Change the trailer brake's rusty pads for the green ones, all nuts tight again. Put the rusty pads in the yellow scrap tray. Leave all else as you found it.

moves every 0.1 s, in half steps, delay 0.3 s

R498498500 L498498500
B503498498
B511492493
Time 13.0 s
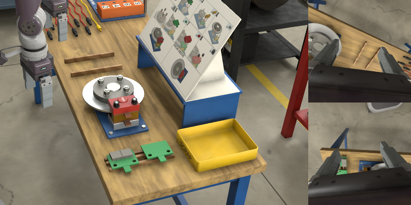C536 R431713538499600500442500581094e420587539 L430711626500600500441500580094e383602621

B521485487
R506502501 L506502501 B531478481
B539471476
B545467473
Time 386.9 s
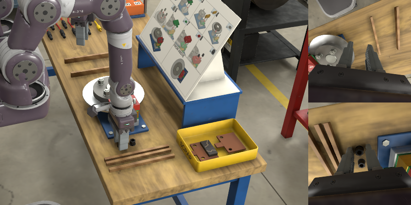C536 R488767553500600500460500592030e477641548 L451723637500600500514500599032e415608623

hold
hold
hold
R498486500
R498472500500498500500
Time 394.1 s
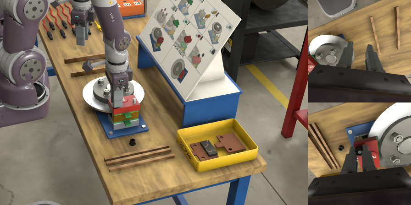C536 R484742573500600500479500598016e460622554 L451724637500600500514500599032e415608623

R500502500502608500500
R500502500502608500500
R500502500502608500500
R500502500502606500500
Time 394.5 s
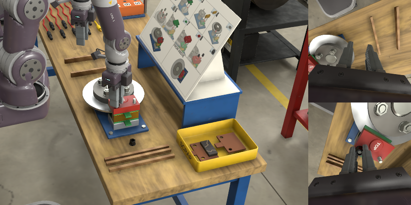C536 R484742573500600499558500581016e460622554 L451723637500600500514500599032e415608623

R500502500502608498500
R500502500502608498500e496506497 Le502500500
R500502500502610500500
R498504500500600500514
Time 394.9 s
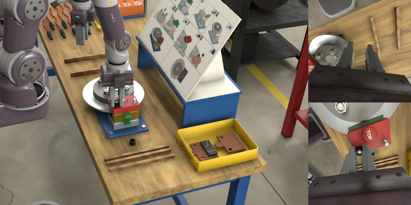C536 R484743573500600500599500512016e460622554 L451723637500600500514500599032e415608623

R500502500500560500500
R500500500502508498500
R498498498500454498500
R498498498500412500500
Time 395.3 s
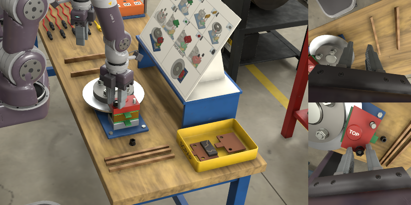C536 R483743573500600500580500440030e460623554 L451724637500600500514500599032e415608623

R498498500500394500500
R498498500500392500500
R498498500500392500500
R498498498500392500500
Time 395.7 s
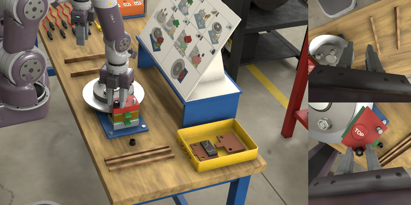C536 R484743573500600500598500479030e460623554 L451723637500600500514500599032e415608623

R498498498500392500500
R498498500500392500500
R498498500500390500500
R498498498500392500500
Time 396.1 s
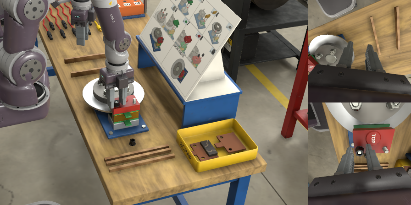C536 R484743573500600500581500558030e460623554 L451724637500600500514500599032e415608623

R498500498500392500500
R500500500500392498500
R500498500500392498500
R498498498500392500500
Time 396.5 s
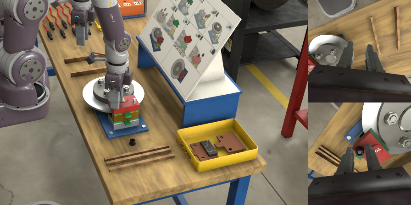C536 R484743573500600500521500598030e460622554 L451724637500600500514500599032e415608623

R498498498498392500500
R498498500498392500500
R498498500500390500500
R498498500500392500500
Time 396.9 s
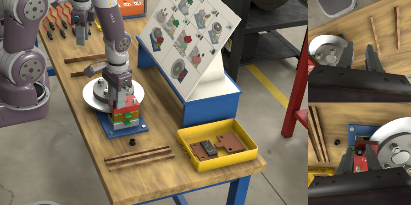C536 R484743572500600500434500575030e460622554 L451724637500600500514500599032e415608623

R498498498500392498500
R498498498500392498500
R498498500500392500500
R498498500500392500500
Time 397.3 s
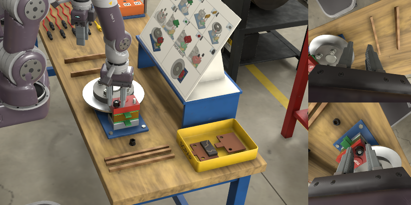C536 R484743573500600500400500501030e460622554 L451724637500600500514500599032e415608623

R500498498500392498500
R500498498500396498500
R498498500500418500500
R498498500500444500470
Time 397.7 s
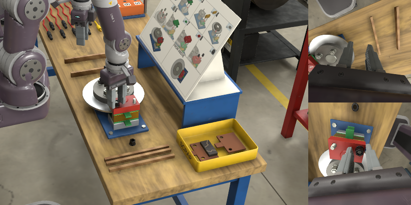C536 R484743573500600500432500426030e460622554 L451724637500600500514500599032e415608623

R498498498500470500500
R498498498500488500500
hold
hold
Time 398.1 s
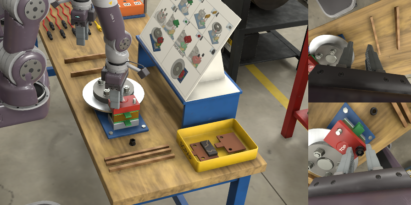C536 R484743573500600500481500402019e460622554 L451724637500600500514500599032e415608623

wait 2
R498498500500544500500
R498498500500590500500
R498498500500604500500
R498498500500604500500
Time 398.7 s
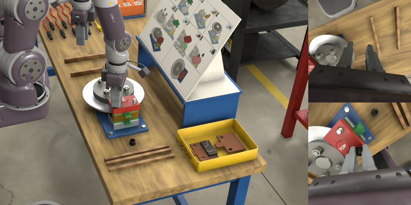C536 R484742573500600500484500401016e460622554 L451724637500600500514500599032e415608623

R498498500500604500500
R498498500500604500500
R498498500500604500500
R498498500500604500500
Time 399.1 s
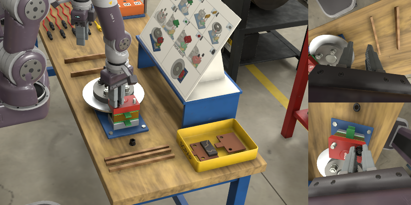C536 R484743573500600500422500438016e460622554 L451724637500600500514500599032e415608623

R498498500500604500500
R500498500502606500500
R500498500502604500500
R500498500500604500500
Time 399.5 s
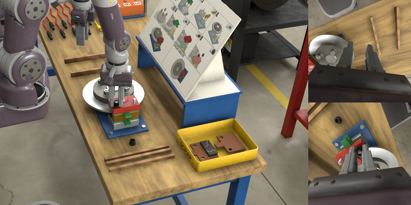C536 R484743572500600500401500513016e460622554 L451724637500600500514500599032e415608623

R500498500500604500500
R500498500502604500500
R500498500502606500500
R500498500502606500500
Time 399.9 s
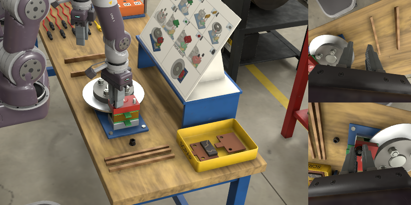C536 R484743573500600500441500581016e460622554 L451723637500600500514500599032e415608623

R500498500502604500500
R500498498502604500500
R500498498502604500500
R500498498500604500500
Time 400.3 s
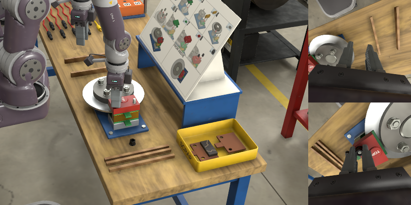C536 R484743573500600500517500598016e461622555 L451724638500600500514500599032e415608623

R500498498500604500500
R500498498500604500500
R500498498500604500500
R498498498500604500500
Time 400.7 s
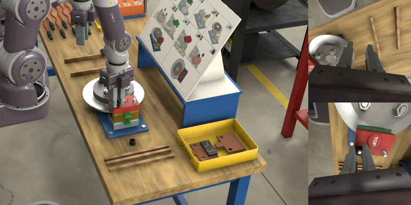C536 R484743573500600500577500564016e461622555 L451724638500600500514500599032e415608623

R498498498500604500500
R498498498500598500514
R498498498500560500500
R498500498500510500500
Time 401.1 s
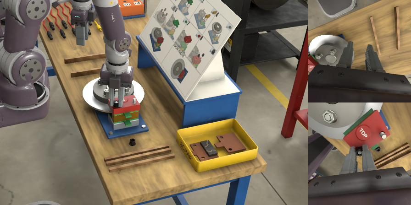C536 R484743573500600500598500479016e461622555 L451724638500600500514500599032e415608623

R498500500500454500500
R498498500500410500500
R498498498500394498500
R498498498500392498500
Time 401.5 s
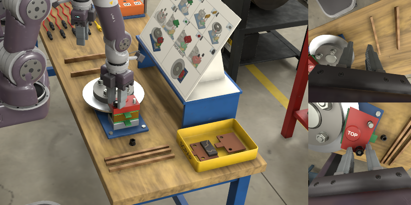C536 R484743573500600500579500439030e461622555 L451724637500600500514500599032e415608623

R498498500500390500500
R498498500500392500500
R498500498500392500500
R498500498498392500500
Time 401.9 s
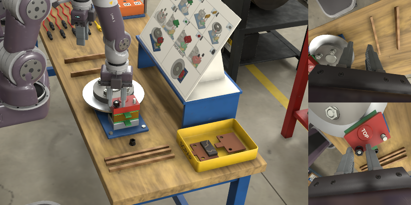C536 R484743573500600500599500510030e461622555 L451724637500600500514500599032e415608623

R498498498498392500500
R498498500500392500500
R498498500500392500500
R498498498500392500500
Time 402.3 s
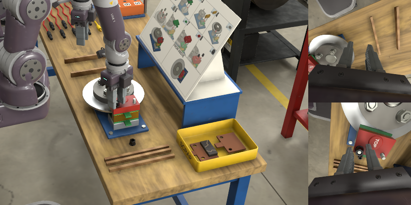C536 R484743573500600500559500581030e461622555 L451724637500600500514500599032e415608623

R498498498500392500500
R498500500500392500500
R498500500500392500500
R498498498500392498500
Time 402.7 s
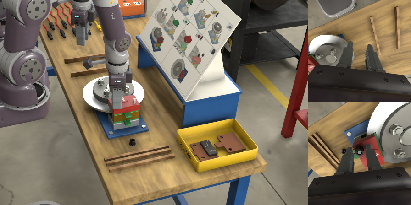C536 R484743573500600500479500598030e461622555 L451724637500600500514500599032e415608623

R498498498500394498500
R498498500498392500500
R498498500498390500500
R498498500500392500500
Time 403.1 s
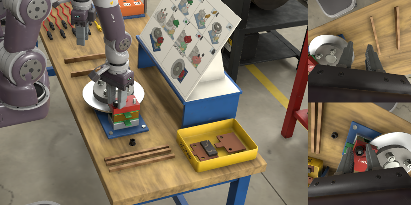C536 R484743573500600500419500559030e461622555 L451724637500600500514500599032e415608623

R498498498500394498500
R498498498500394498500
R498498500500392500500
R498500500500396500500
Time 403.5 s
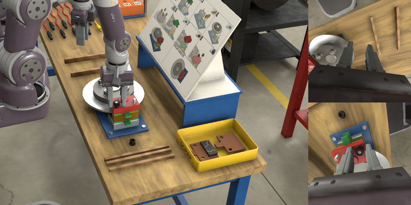C536 R484743573500600500405500469030e461622555 L451724638500600500514500599032e415608623

R500500498500416500500
R498498498500444500470
R498498500500470498500
R498498500500488498500
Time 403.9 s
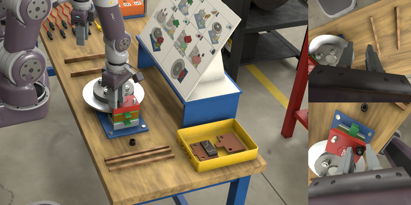C536 R484743573500600500457500410030e461622555 L451724637500600500514500599032e415608623

hold
hold
R498498500500546500500
R498498500500590500500
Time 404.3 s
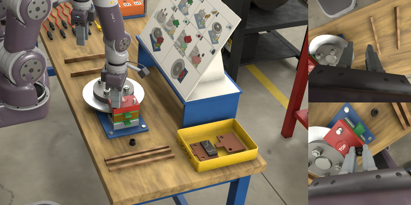C536 R484743573500600500484500401017e461622555 L451724637500600500514500599032e415608623

R498498500502602500500
R498498500502604500500
R498498500502604500500
R498498500502604500500
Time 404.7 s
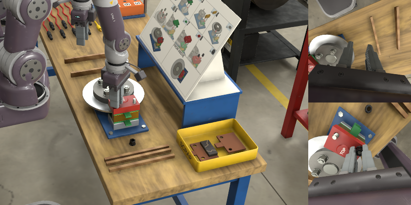C536 R484743573500600500452500412016e461622555 L451724637500600500514500599032e415608623

R498498500502604500500
R498498500502604500500
R498498500502604500500
R498498500502604500500
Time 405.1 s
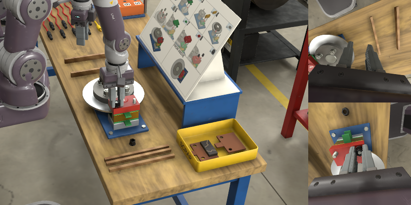C536 R484743573500600500404500473016e461622555 L451724637500600500514500599032e415608623

R498498500502604500500
R498498500502606500500
R498498500502606500500
R498498500502604500500
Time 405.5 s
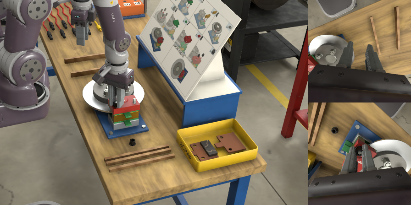C536 R484743573500600500414500551016e461622555 L451724637500600500514500599032e415608623

R498498500502602500500
R498498500502604500500
R498498500502604500500
R498498500502604500500
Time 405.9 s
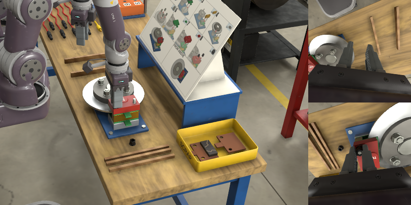C536 R484743573500600500477500597016e461622555 L451724637500600500514500599032e415608623

R498498500502606500500
R498498500502606500500
R498498500502604500500
R498498500500604500500
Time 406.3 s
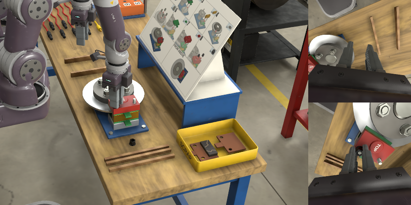C536 R484743573500600500545500589016e462622555 L451724637500600500514500599032e415608623

R498498500500604500500
R498498498500604500500
R498498498500602500500
R498498498500598500514
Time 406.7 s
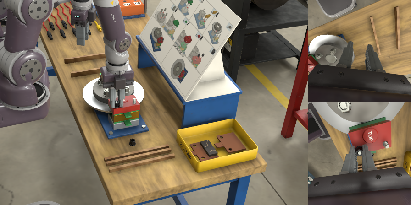C536 R484743573500600500598500519016e462622555 L451724637500600500514500599032e415608623

R498498500500558500500
R498498500500510500500
R500498498500454498500
R500498498500412498500
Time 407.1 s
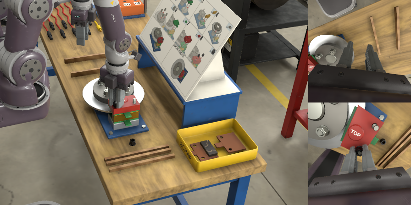C536 R484743573500600500583500444027e462622555 L451724638500600500514500599032e415608623

R498498500500398500500
R498498500500396500500
R498500500500394500500
R498500498500394500500
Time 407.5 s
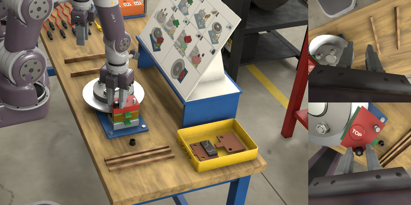C536 R484743573500600500595500468030e462622555 L451724637500600500514500599032e415608623

R498498498500396500500
R498498500500396500500
R498498500500394500500
R498498498500394500500
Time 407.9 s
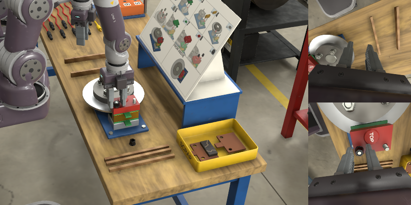C536 R484743573500600500588500547030e462622555 L451724637500600500514500599032e415608623

R498498498500396498500
R498498500500394498500
R498498500498394500500
R498500498498396500500
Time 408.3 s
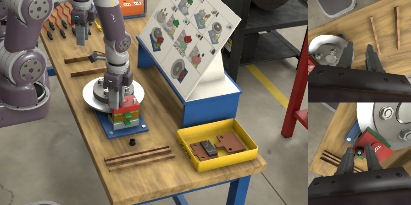C536 R484743573500600500527500596030e462622555 L451724637500600500514500599032e415608623

R498500498500394500500
R498498500500394500500
R498498500500394500500
R498498498500396500500
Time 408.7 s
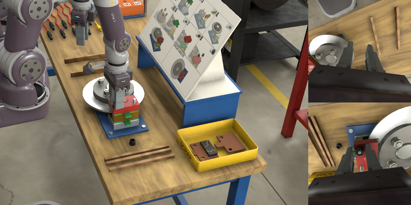C536 R484743573500600500448500586030e462622555 L451724637500600500514500599032e415608623

R498498498500396498500
R498498500500400498500
R498498500498428500500
R498498498500464500470
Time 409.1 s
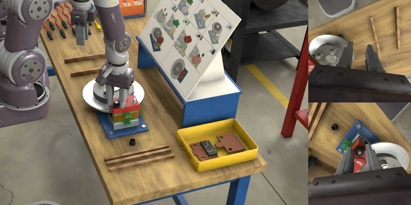C536 R484743573499600500402499521030e462622555 L451724637500600500514500599032e415608623

R500500498500484500500
R500500498500494500500
R498498500500498500500
hold
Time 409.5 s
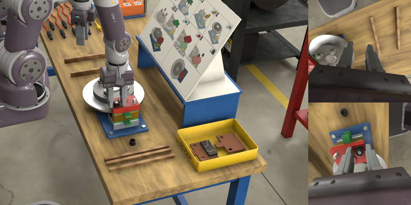C536 R484743573500600500405500467019e462622555 L451724638500600500514500599032e415608623

hold
hold
hold
hold
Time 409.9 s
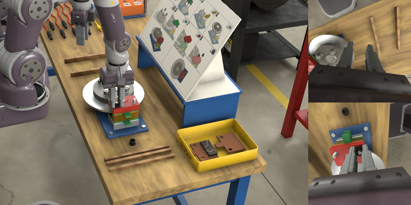C536 R484743573500600500407500464016e462622555 L451724637500600500514500599032e415608623

R498500500500546500500
R498500500500592500500
R498500500500604500500
R498500500500606500500
R498500500500606500500
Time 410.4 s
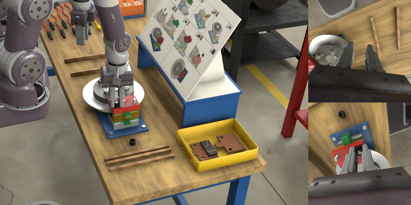C536 R484743573500600500401500488016e462622555 L451723637500600500514500599032e415608623

R498500500500608500500
R500500500500608500500
R500500500502608500500
R500500500502606500500
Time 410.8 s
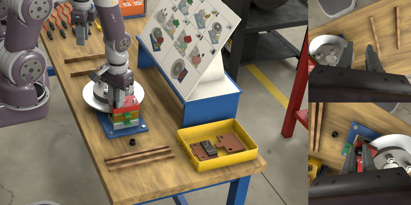C536 R484743573500600500423500564016e462622556 L451724637500600500514500599032e415608623

R500500500502608500500
R498500500502608500500
R498500500502602500500
R498500500500576500500
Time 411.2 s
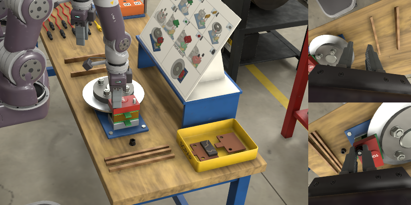C536 R484743573500600500496500600016e462622556 L451724637500600500514500599032e415608623

R498500500500546500500
R498498500500532500500
R498498500500530500500
R500498500502522500500
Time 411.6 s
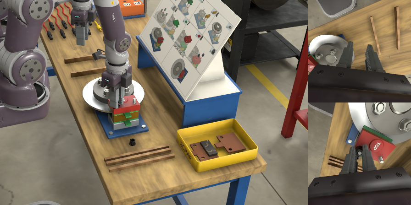C536 R484743573500600500554500584016e462622556 L451724637500600500514500599032e415608623

R500498498502514498500
R500498498500512498500
R498500498500512500500
R498498500500498500500
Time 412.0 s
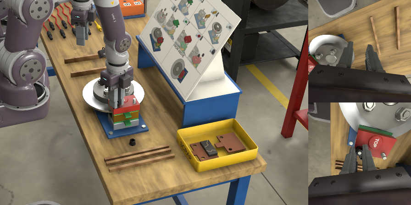C536 R484743573500600500571500570016e462622556 L451724637500600500514500599032e415608623

hold
hold
hold
hold
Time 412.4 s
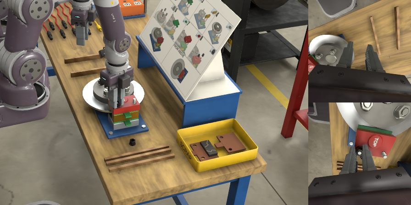C536 R484743573500600500573500568016e462622556 L451724637500600500514500599032e415608623

R498498498500496500514
R498498498500494500500
hold
hold
hold
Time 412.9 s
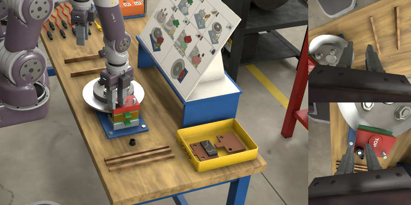C536 R484743573500600500572500569030e462622556 L451724637500600500514500599032e415608623

hold
R498486500
R501470496500496500500
R515458478500468500500
R532458460500438500500
R547492442500414500500
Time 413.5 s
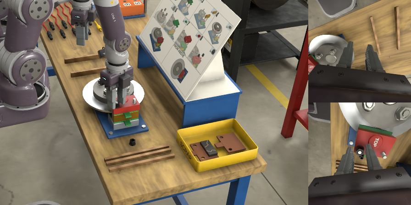C536 R484742573500600500571500570030e461621555 L451724638500600500514500599032e415608623

R554532435498402498500
R544562446498400498500
R530574462498408498500
R515560480498434498500
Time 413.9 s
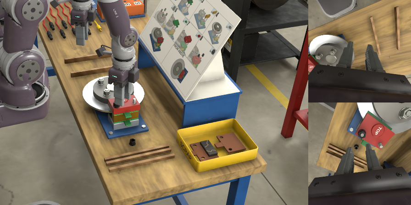C536 R490736565500600501537499593030e462617548 L451723637500600500514500599032e415608623

R503538490498460498500
R501518496500480498500
hold
hold
